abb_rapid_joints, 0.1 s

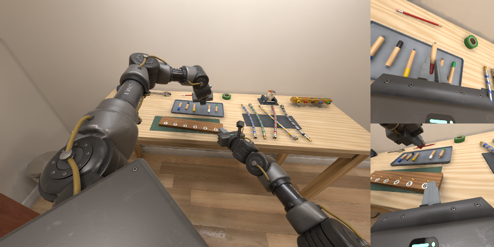R joints 60 -21 -80 49 -10 -14 -122, 593 354 33, 45 83 -33, 88 -47 0, 0. L joints 100 53 -117 78 -51 -31 -18, 683 580 67, 56 44 -70, 72 -67 16, 13. Torso joints 650. Camera 104 64 535, 49 58 -65, 76 -65 0
T_ROB_R: MoveAbsJ [59.8,-21.0,-79.6,48.5,-9.6,-13.8,-122.4], vmax, fine, tool0;
T_ROB_R: g_MoveTo 0.0;
T_ROB_L: MoveAbsJ [100.1,53.2,-116.7,78.3,-51.2,-30.6,-18.3], vmax, fine, tool0;
T_ROB_L: g_MoveTo 12.6;
Set_torso [650.3];

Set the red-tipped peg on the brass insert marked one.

T_ROB_R: MoveAbsJ [59.9,-21.2,-79.6,47.7,-10.5,-13.9,-122.2], vmax, fine, tool0;
T_ROB_L: MoveAbsJ [102.3,57.2,-115.9,81.7,-51.4,-27.6,-11.9], vmax, fine, tool0;
T_ROB_L: g_MoveTo 0.0;
Set_torso [648.5];
